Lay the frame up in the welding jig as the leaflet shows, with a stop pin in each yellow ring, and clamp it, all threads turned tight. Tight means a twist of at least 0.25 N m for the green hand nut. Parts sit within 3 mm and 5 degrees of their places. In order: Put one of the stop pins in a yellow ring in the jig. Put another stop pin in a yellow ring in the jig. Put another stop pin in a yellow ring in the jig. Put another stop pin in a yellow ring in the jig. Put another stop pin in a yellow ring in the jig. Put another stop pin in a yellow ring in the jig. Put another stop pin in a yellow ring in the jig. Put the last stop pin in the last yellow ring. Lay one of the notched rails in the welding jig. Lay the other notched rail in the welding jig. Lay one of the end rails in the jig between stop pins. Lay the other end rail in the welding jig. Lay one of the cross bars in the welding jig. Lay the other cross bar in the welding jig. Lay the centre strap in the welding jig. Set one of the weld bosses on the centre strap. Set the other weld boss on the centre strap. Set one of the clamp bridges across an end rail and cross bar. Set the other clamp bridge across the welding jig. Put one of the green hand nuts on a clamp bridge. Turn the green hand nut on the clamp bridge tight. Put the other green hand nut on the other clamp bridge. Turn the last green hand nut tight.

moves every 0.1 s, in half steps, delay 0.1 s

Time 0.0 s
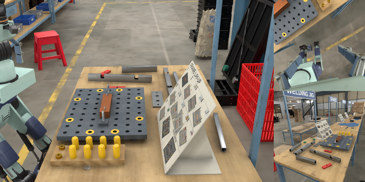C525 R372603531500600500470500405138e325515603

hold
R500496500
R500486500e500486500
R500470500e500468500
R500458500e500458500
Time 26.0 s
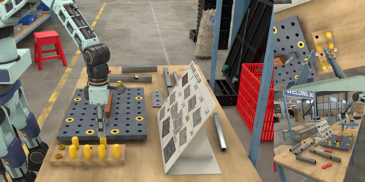C525 R465648489500600500501500400037e413529540

R502504501
R501502503
hold
hold
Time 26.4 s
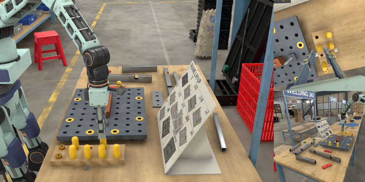C525 R465649489500600500501500400037e413529541

hold
R500510500
R499522502499502502500
R499538502
R500544500
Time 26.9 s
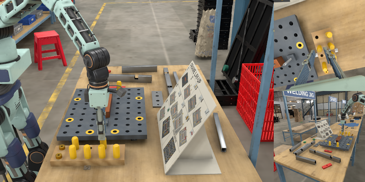C525 R465651489499600499500499400037e414530540

R500536500
R500518500498500499475
hold
R500500500
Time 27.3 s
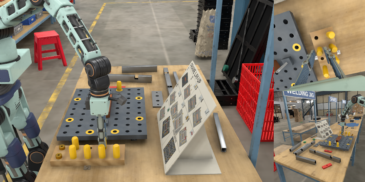C525 R465659489499600499500499400035e416534539

hold
hold
hold
R500498500
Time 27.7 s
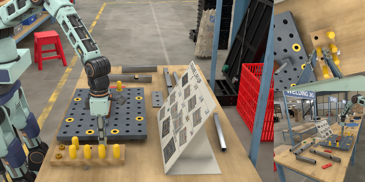C525 R465658489499600498500498400023e416534539

R500488500
R502472504
R506450516
R514436536
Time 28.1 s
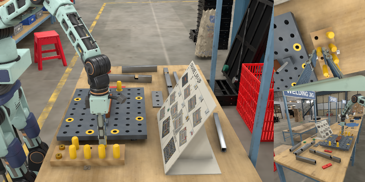C525 R465656489500600498500498400023e415533540

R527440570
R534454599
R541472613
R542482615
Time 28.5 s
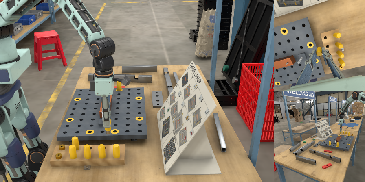C525 R470644503500600498500498400023e414523550

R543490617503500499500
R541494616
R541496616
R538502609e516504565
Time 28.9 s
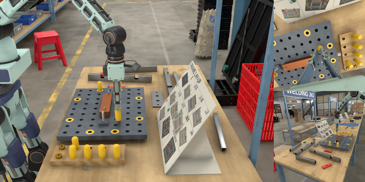C525 R480641532500600499500499400012e417519567

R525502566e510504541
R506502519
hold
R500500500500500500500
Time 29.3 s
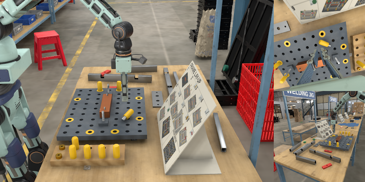C525 R484641544500600499500499400012e419520573

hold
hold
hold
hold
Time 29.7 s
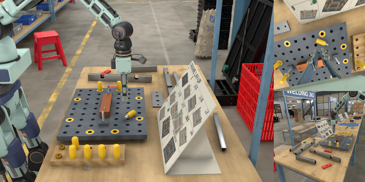C525 R485641544500600498500498400012e419520573

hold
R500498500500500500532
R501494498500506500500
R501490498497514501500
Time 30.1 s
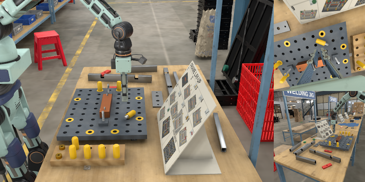C525 R484641544500600499500499400012e419520573

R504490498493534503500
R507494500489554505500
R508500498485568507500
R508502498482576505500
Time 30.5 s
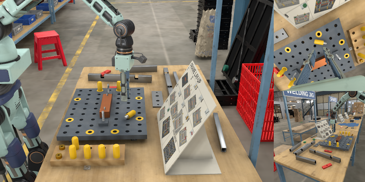C525 R485639543497600494475494403038e420521577

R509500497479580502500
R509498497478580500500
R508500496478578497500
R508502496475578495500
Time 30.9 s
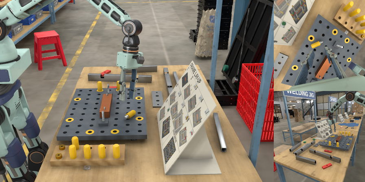C525 R488639543488598483422480441044e426531590

R508502498473578493500
R508504498471578492500
R508506496471576489500
R508508496470574487500
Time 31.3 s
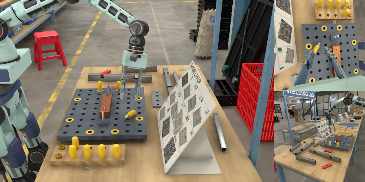C525 R489639542482595473403478491044e429539596

R509514497469574486500
R509522497469568486500
R507534497475552487500
R503540499484532491500
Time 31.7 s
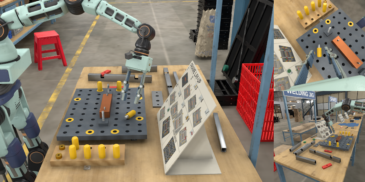C525 R491643542474589463414495550044e433555600

R500532500492514494500
R501518498
R500506500
hold
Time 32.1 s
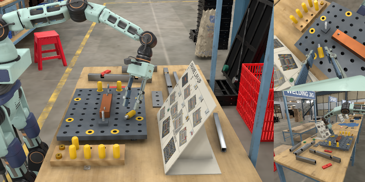C525 R491649542473588461419501559044e433559600

hold
R500510500
R499522502502502501500
R499536502
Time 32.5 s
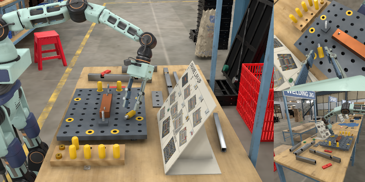C525 R491651542472588461419501559044e434560600

R500542500e503532499
R498532499
R500516500500500500468
R500506500
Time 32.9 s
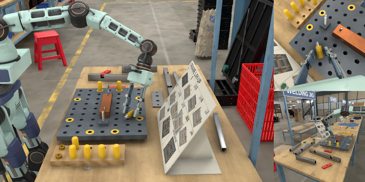C525 R491658542472588462419500559044e434565599

hold
hold
hold
hold
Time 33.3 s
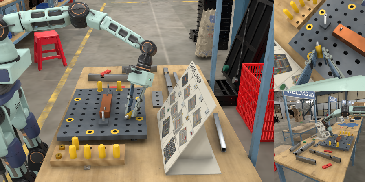C525 R491658542472588462420500559023e434565599

R500496500
R500486500
R501472503502500497500
R501454516512500486500
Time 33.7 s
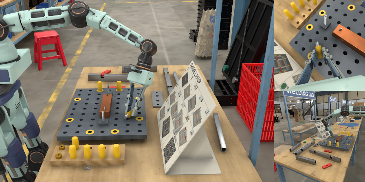C525 R491656542473589462420501559023e434563600

R505442535524502475500
R507452556542504461500
R510474570555506448500
R510486577563506444500
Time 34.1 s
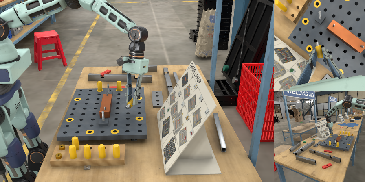C525 R493647553500600491422505562023e426536599

R508492579564506447500
R510494580564506447500e463430377
R510496577564504447500e476468366
R512498577566504446500e494512365
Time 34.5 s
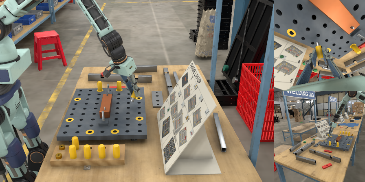C525 R494646568534589530426505567023e420521582

R514502571565504448500e513552380
R513512555551504458500e524574409
R508520537535502471500
R505520521521500483500
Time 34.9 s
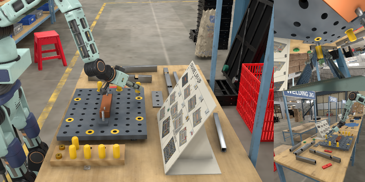C525 R496649583561552561429501570023e422532556

R504514505
R500506500
hold
hold
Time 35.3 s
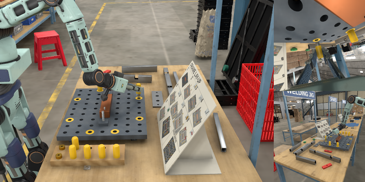C525 R497651584562547563429500570023e423536554

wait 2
R500502500
R500506500
R498510499
R498510499
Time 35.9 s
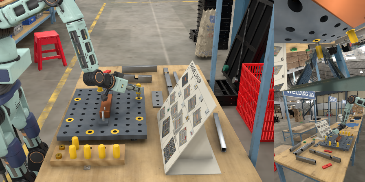C525 R497652584562547563429500570023e424536553

R500510500
R500510500
R500512500
R498512499
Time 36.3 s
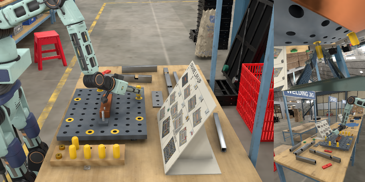C525 R497654584562547563429500570023e425539553

R498512499
R498510499
R498510499
R498510499
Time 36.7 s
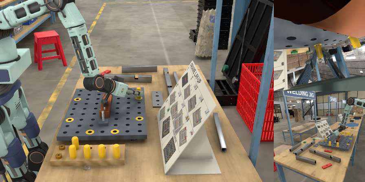C525 R497657584562547563429500570023e425541552

R498512499
R498510499
R498510499
R500500500
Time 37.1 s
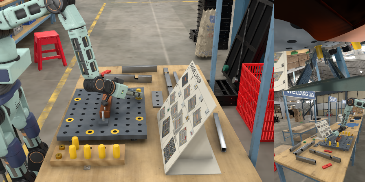C525 R497658584562547563429500570023e426543552

hold
hold
hold
hold
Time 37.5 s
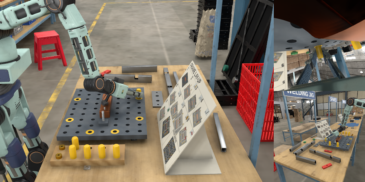C525 R497658584562547563429500570023e426542552

hold
R500500500500500500513
hold
hold
R500500500
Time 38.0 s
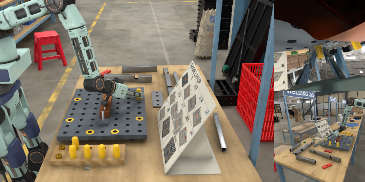C525 R497658584562547563429500570036e426542552

R500494500
R500482500
R498462499498500499500
R498436496496500499500
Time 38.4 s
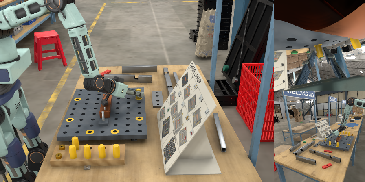C525 R497656584562547563429500570036e425541552

R486424478485492497500
R464434443462478488500
R447454412444464483500
R439472399437456483500
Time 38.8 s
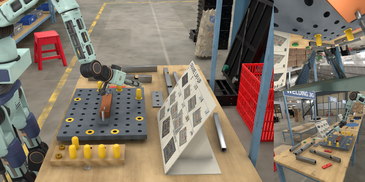C525 R491641575559556558423518561036e415521556

R437486395435452484500
R434492391434446486500
R434498391438442488500e480474508
R434500391440438492500e487482505
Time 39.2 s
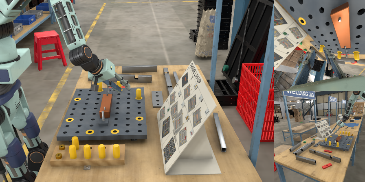C525 R478637552547575546413547513036e409513557

R435502394445436496500e489488502
R433504390446434497500
R434506391450432499500
R433506393453430504500
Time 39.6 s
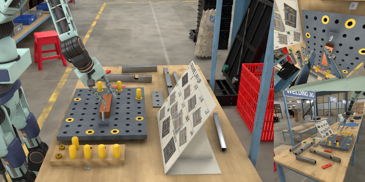C525 R463637528532590531424544452036e406511556

R433508393455428508500
R434512391458426512500
R437516395464426514500
R437522398469428517500e515524481
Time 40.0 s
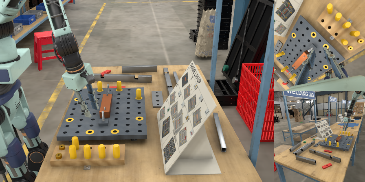C525 R451639508516597516455521413036e406511553

R446532414474440516500e520530482
R466542444482458512500
R482540473491478506500
R492528490
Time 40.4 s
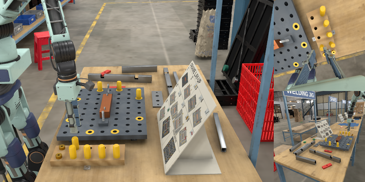C525 R439646490501600501499501400036e409518548

R499514497
R502504501499500502500
hold
R500500500
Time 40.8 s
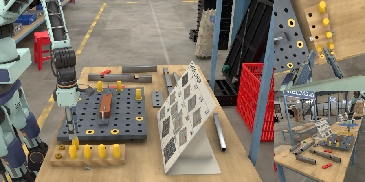C525 R439649489500600500500500400036e410519547

hold
hold
R500510500
R501522498
R501538498
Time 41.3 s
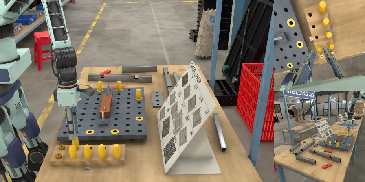C525 R439650489500600500500500400036e411520547

R500544500
R500534500
R500518500500500500476
R500506500
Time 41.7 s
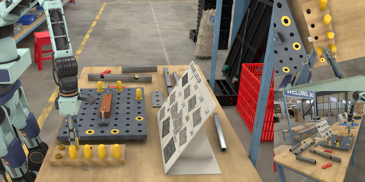C525 R439658489500600500500500400036e413525544

hold
hold
hold
hold
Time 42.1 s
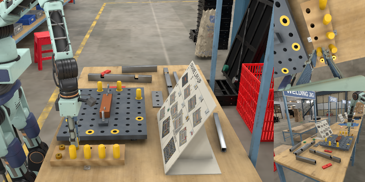C525 R439658489500600500500500400023e413525544

R500498500
R500488500
R499474502
R497452515
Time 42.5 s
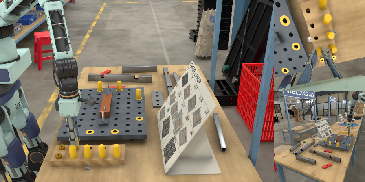C525 R439657489499600500500500400023e412523545

R494436533
R490440566500500500500
R486454597e477440572
R485472613e478448577
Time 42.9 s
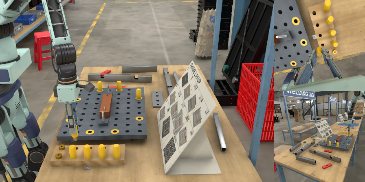C525 R438646496500600499500499400023e408514552

R484482618e475456571
R482490617e472462565
R482492617e471466563
R482496617e473470559
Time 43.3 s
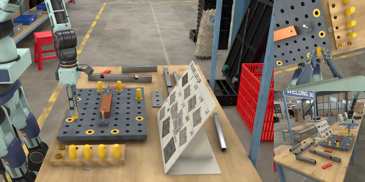C525 R434642522500600499500499400023e402503569

R484498618e472474558
R483500620e470478557
R483500620e470482557
R483502620
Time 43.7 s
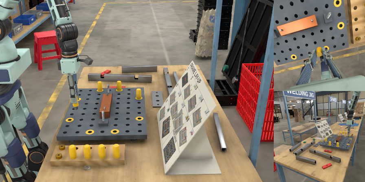C525 R430641551500600499500499400023e394497585

R481504618
R483508612
R485514606
R488520580
